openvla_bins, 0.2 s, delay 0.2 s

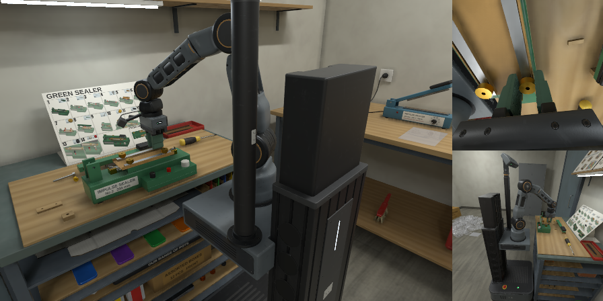R -246 -24 968, 2 92 39, -65 -29 70, 22. Base. Camera 467, -2 -92 -39

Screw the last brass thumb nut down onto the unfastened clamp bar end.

128 128 128 129 212 164 38 128 128 128
